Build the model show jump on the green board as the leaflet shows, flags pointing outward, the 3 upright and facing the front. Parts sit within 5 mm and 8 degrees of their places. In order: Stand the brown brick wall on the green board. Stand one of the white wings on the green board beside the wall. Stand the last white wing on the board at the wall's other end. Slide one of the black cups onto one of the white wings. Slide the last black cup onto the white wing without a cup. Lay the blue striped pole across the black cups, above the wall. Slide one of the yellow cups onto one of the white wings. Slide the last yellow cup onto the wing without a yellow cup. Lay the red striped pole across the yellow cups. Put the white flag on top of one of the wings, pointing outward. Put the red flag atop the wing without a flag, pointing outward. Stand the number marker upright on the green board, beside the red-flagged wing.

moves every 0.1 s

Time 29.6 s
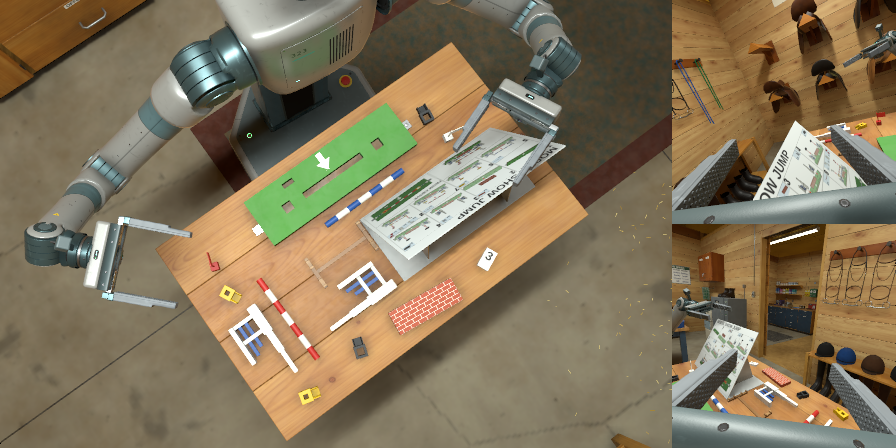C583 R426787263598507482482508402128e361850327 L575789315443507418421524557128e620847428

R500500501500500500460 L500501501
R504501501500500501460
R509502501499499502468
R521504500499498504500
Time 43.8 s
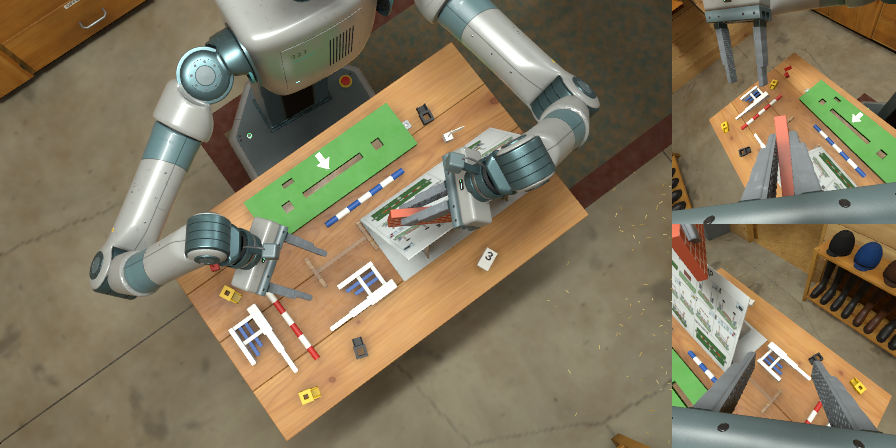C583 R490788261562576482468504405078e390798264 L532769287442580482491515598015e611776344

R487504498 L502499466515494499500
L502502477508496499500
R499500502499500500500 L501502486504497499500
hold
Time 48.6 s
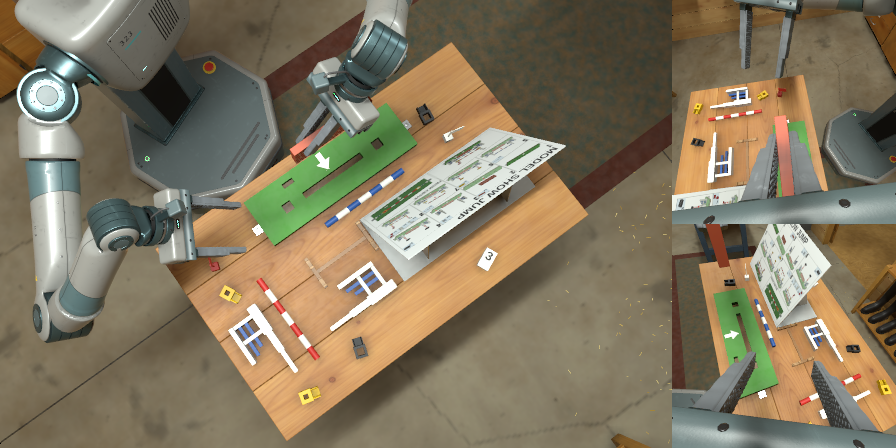C583 R452789284564576509514500401078e365798243 L485769320454582466441501581015e522767410

L502506501
L502513501
L502527500
L502539500
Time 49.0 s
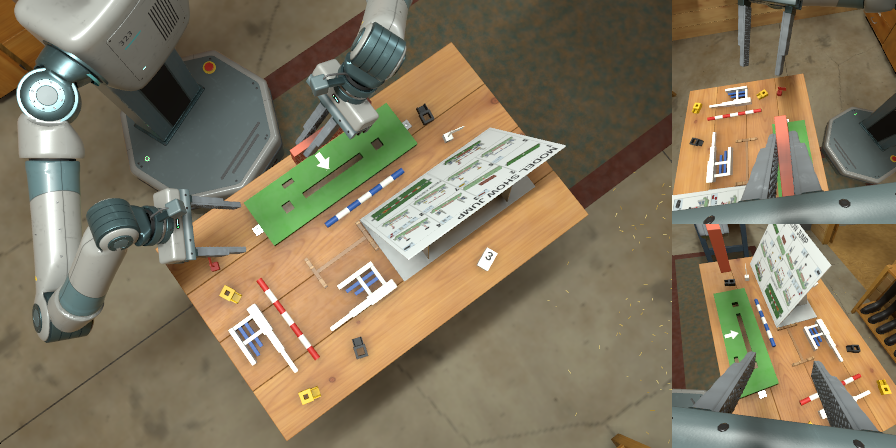C583 R452789284564576509514500401078e365798243 L485772320454582466441501581015e522770411

L503551500
L503558500
L503563501
L502565500
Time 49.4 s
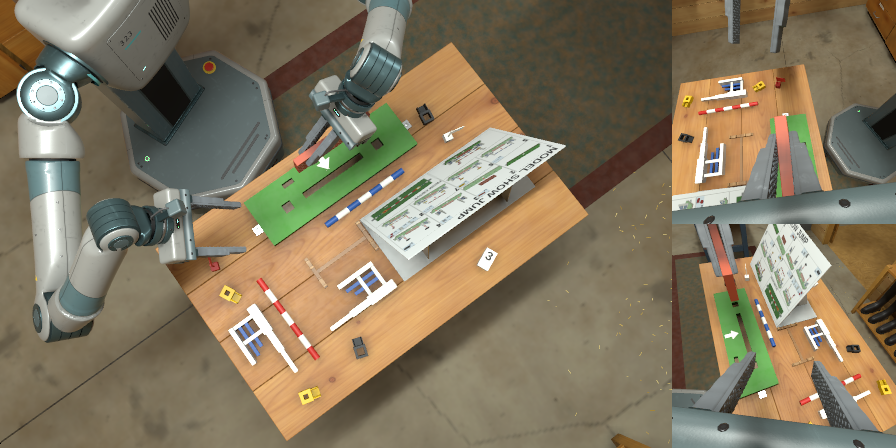C583 R452789284564576509514500401078e365798243 L485790320454582466441501581015e524783414

L502565501
L502565500
L502564500
L502565500
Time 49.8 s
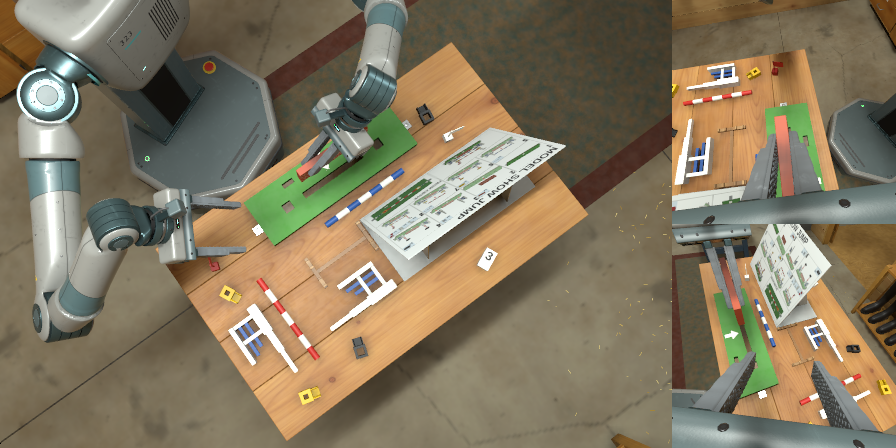C583 R452789284564576509514500401078e365798243 L485812319454582466441501581015e524797419

L502565500
L502565500
L502562500
L502558501
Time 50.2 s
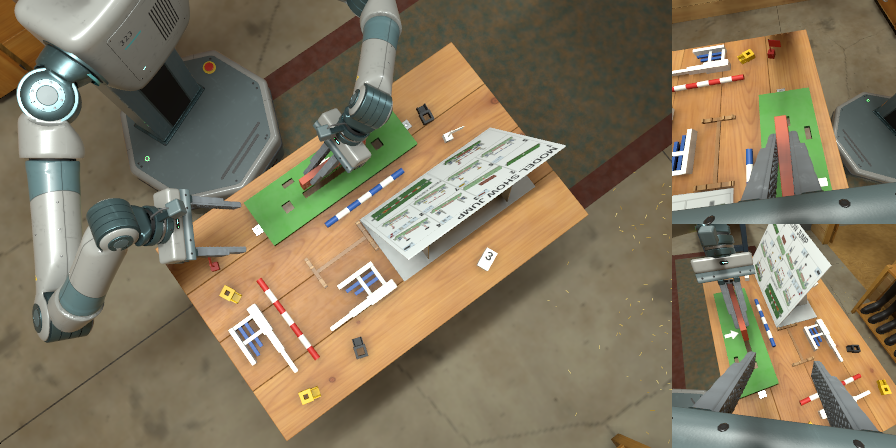C583 R452789284564576509514500401078e365798243 L486831319454582466441501581015e522810422

L502551501500500500500
L502542501
L502530500
L502520500
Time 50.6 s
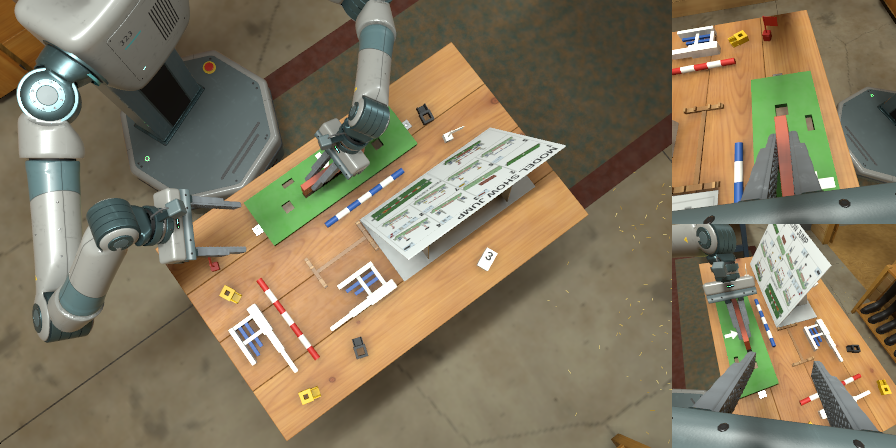C583 R452789284564576509514500401078e365798243 L486849319454582466441500581015e519818425

L502510500
hold
hold
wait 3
L503502499
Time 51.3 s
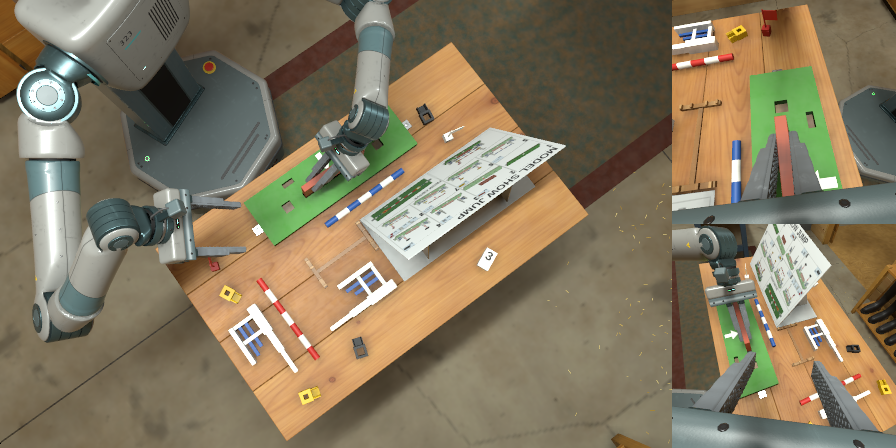C583 R452789284564576509514500401078e365798243 L486851319454582466441501581015e519819425

hold
hold
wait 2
L501502501
L500504501
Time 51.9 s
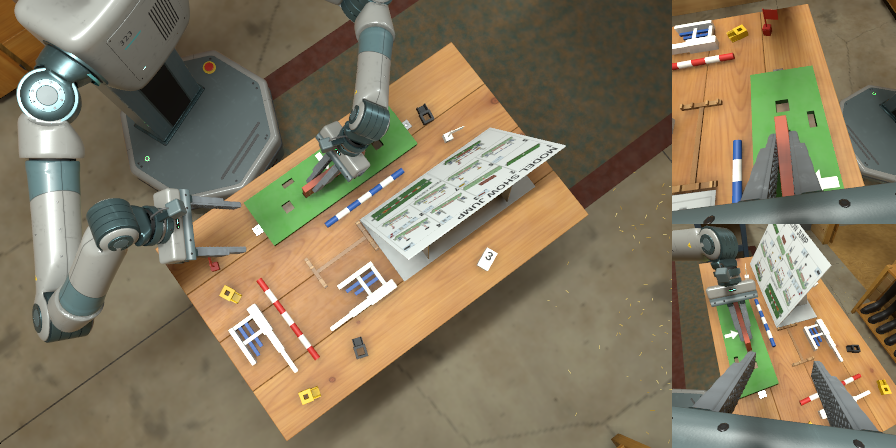C583 R452789284564576509514500401078e365798243 L486851319454582466441501581015e519819425

L499506501500500501500
L499507501
L501507501
L502507501
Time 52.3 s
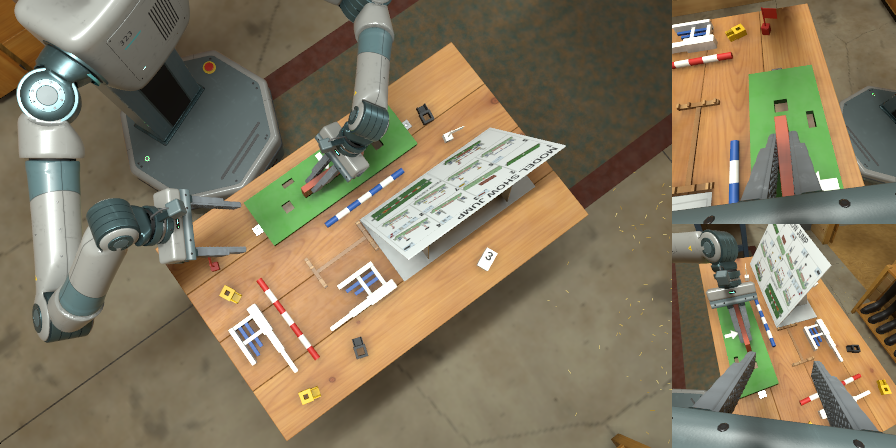C583 R452789284564576509514500401078e365798243 L486853319453582466441500581015e519821425

L502508501
L501508500
L501508500
L501507500
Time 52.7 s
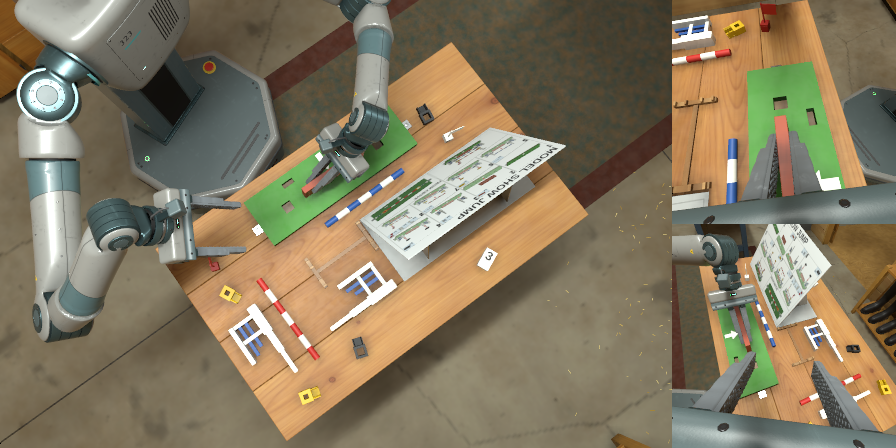C583 R452789284564576509514500401078e365798243 L486855319453582466441500581015e518822426

L501507500
L501507500
L501507500
hold
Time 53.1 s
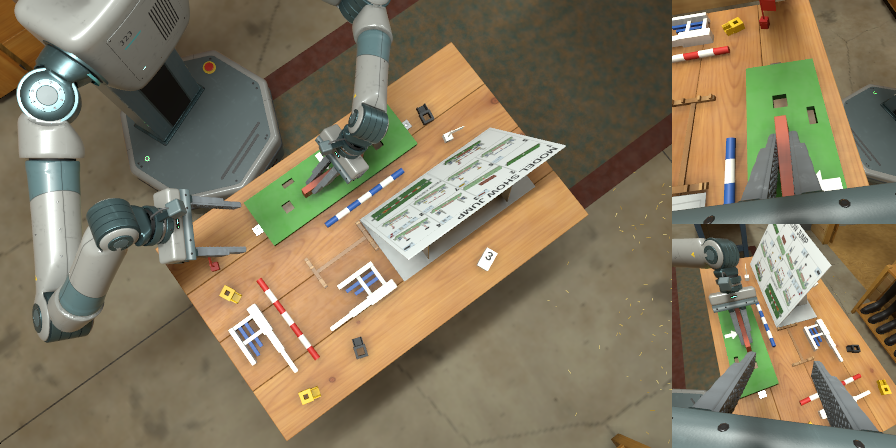C583 R452789284564576509514500401078e365798243 L486857319453582466441500581015e518823426

hold
hold
R502501501500500500536 L501501501500500500515
hold
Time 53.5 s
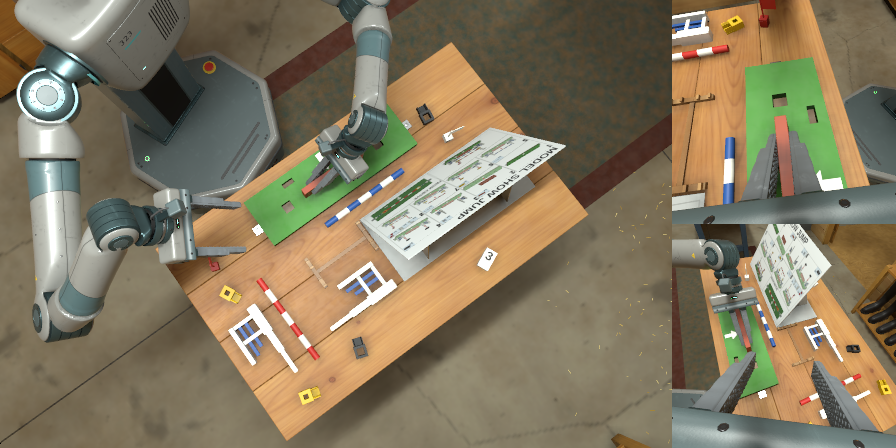C583 R452789284564576509514500401085e365798243 L486858319454582466441500581023e518823426

hold
hold
L502501500
R502504497500502501500 L503498501
R501508493500504502500 L505493503
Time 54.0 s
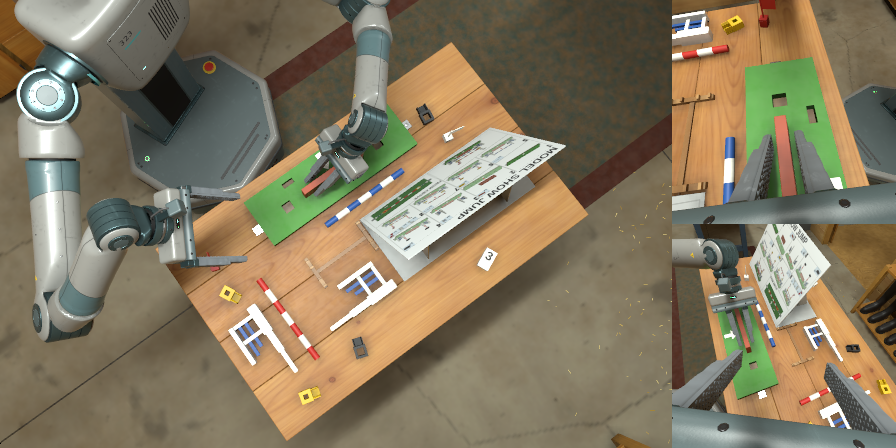C583 R452789284564576508513500401114e365798243 L486857319454582466441500581030e518823426

R500518483501510503500 L509481506
R498529474502516505500 L513468510500499501500
R497541464502522506500 L515457517500495501500
R496548457502527507500 L517449524500491501500
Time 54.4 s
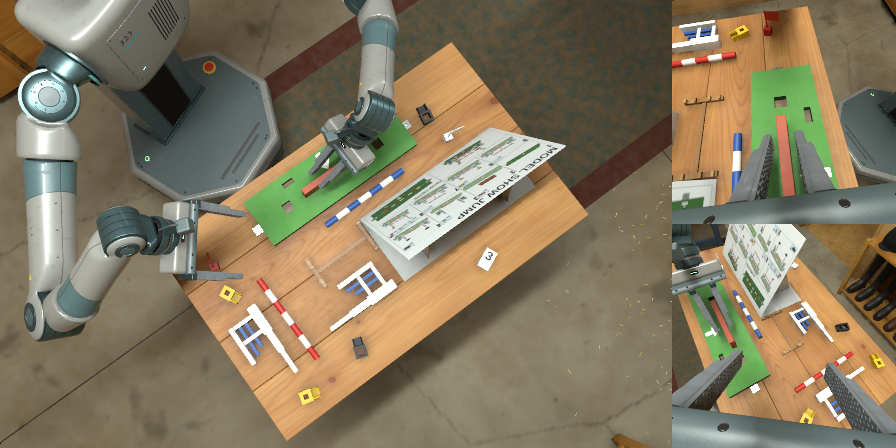C583 R451799274560580498494502400114e360800243 L490846323454582465439500579030e520818428

R496553454501529506500 L519448533499486501500
R496555453501530505500 L519449539499482501500e513480540
R495557454500529504500 L520454544499479501500
R495558455499529503500 L520456546499477502500
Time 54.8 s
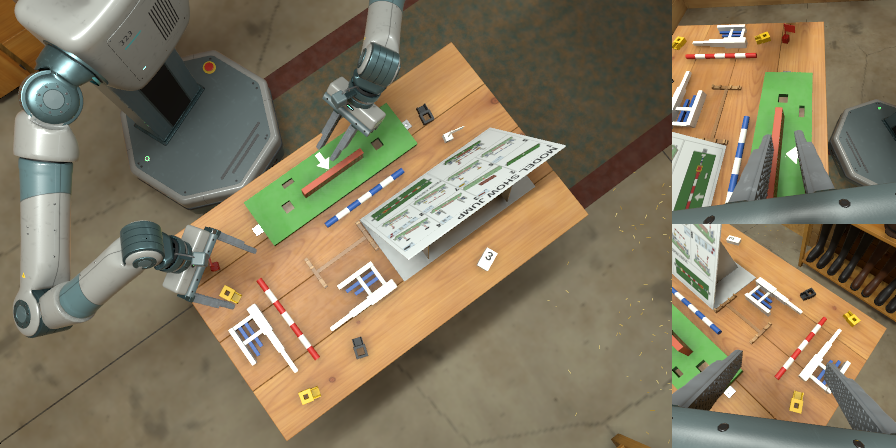C583 R450815261553583483465503406114e352806245 L495831334461581456425501567030e525811443

R495559456499528502500 L521458548499476502500
R495559458498527501500 L521459549499476502500
R496558460498526501500 L522461550499475501500
R496556463497524500500 L523462551499475501500
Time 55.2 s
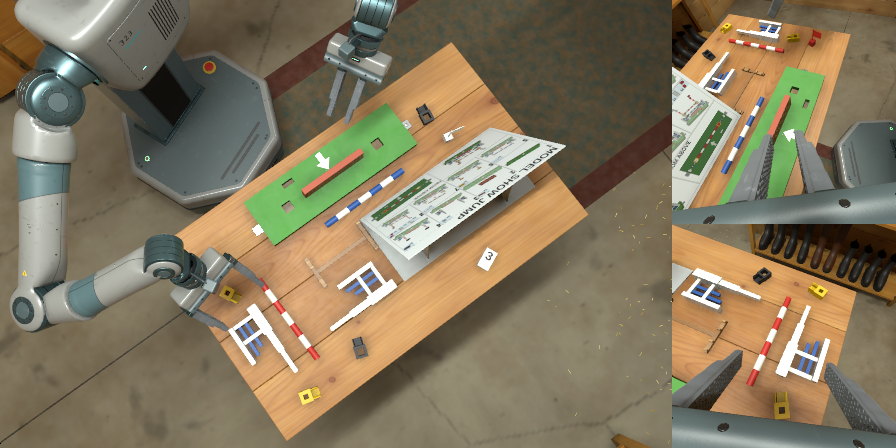C583 R447837244542584465435501424114e347813247 L502814353477580444408501539030e526804463

R497550467497521499500 L524463553498475501500
R497542473497518499500 L524464554498474501500
R498531480498513499500 L524466555498474501500
R499521487499509499500 L524468556499473501500
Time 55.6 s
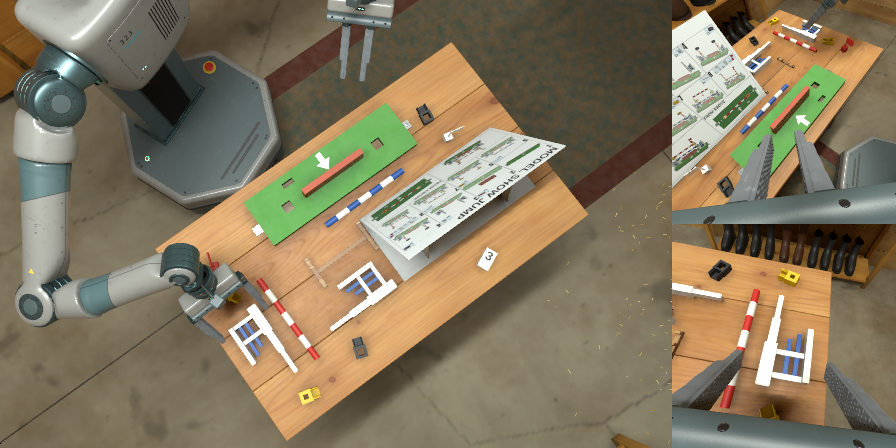C583 R446850236535582455421500438114e345820250 L510802371495578438400501509030e524796483

R500513492499505500500 L525470555499474501500
R501507497 L524472554499474501500
L521477548499477500500
L518481541499481500500
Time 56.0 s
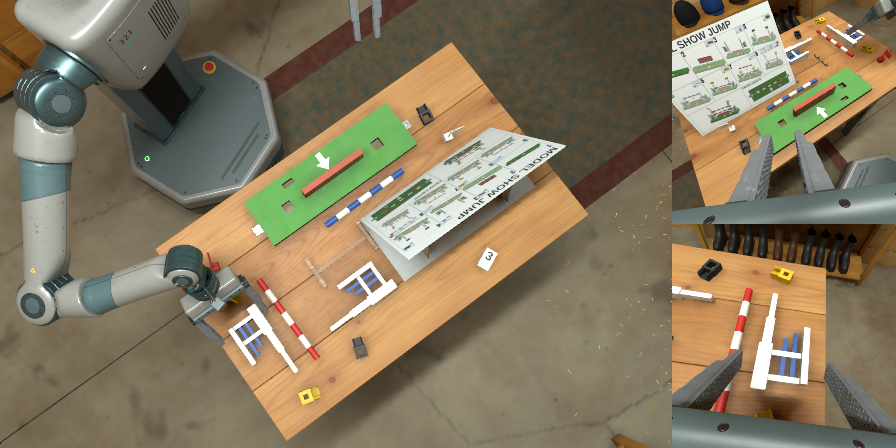C583 R446853234534582453419500441114e345821251 L517792389513577438402500480030e517788501

L514486531499486500500
L511491521500491500500
L507496512500495500500
hold
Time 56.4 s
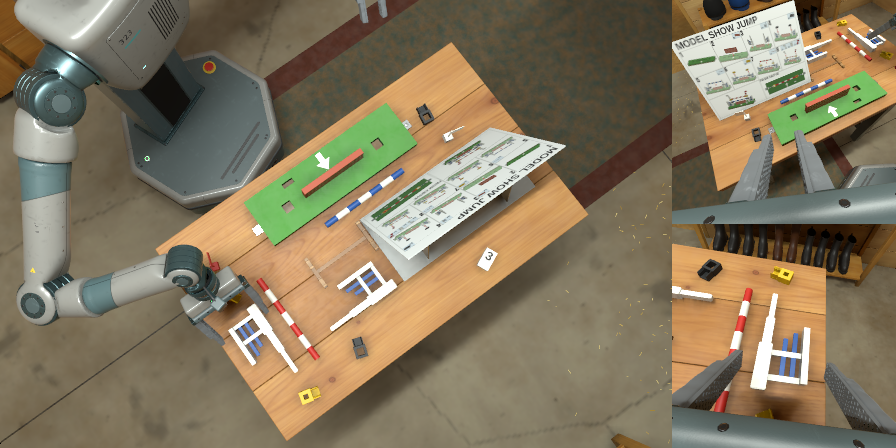C583 R446853234534582453419500441114e345822251 L520789396520577439405500469030e513785508

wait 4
R503501500
R503501499
hold
hold
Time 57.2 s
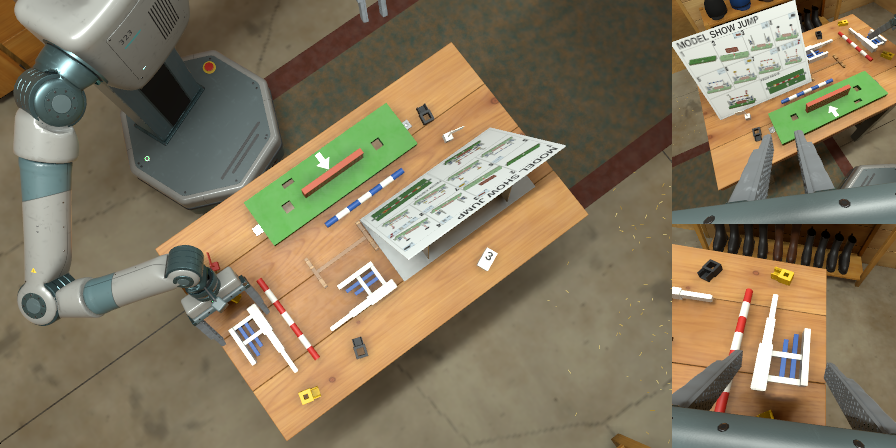C583 R446853234534582453419500441114e346822251 L520789396520577439405500469030e513785509

hold
R503507499
R505514496
R507522494
